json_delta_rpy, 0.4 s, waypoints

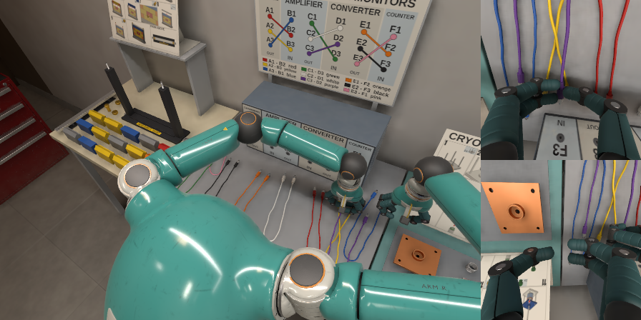R 452 -345 113, 11 5 -99, -7 100 5, 18, tips 0 -18 129, 12 17 130, -12 17 130. L 453 -198 41, 12 -1 -99, -13 99 -3, 4, tips 0 11 130, 12 -9 130, -12 -11 131. Base. Camera -114 -277 868, 51 44 -74, 56 -82 -10

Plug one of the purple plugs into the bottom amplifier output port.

{"right": {"position": {"x": -1.0, "y": 22.1, "z": -4.8}, "rotation": {"roll": 0.0, "pitch": 0.0, "yaw": -0.5}, "grip": 0.15, "thumb": {"thumb_x": 0.0, "thumb_y": -0.1, "thumb_z": 0.0}, "index": {"index_x": 0.0, "index_y": 0.4, "index_z": 0.1}, "middle": {"middle_x": 0.0, "middle_y": 0.4, "middle_z": 0.1}}, "left": {"position": {"x": 0.2, "y": 24.5, "z": 7.1}, "rotation": {"roll": 0.5, "pitch": -0.1, "yaw": 3.5}, "grip": 0.00, "thumb": {"thumb_x": 0.0, "thumb_y": -13.7, "thumb_z": -9.5}, "index": {"index_x": 0.0, "index_y": 9.9, "index_z": -5.4}, "middle": {"middle_x": 0.0, "middle_y": 11.3, "middle_z": -6.6}}}
